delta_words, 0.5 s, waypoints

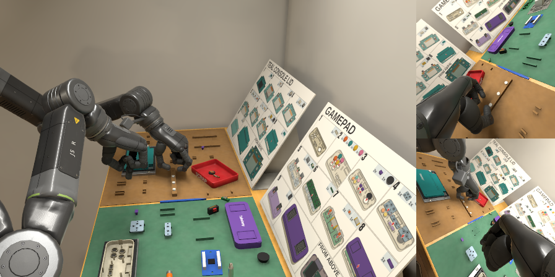R -179 408 725, 0 100 0, 83 0 56, 0, tips 21 44 80, 17 47 124, 6 43 74, -10 40 66, -22 38 60. L -101 512 928, 0 100 0, -96 0 27, 8, tips 18 -31 107, 17 -65 108, 6 -43 74, -10 -41 66, -21 -39 59. Base. Camera 538, 0 41 91, 100 1 0

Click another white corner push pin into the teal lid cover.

R right 0 tipaway 0t501501500i500500500m500500500r500500500l500500500 L right 1 down 18 near 2 open 1t500500499i500500500m500500500r500500500l501500500 B500500500
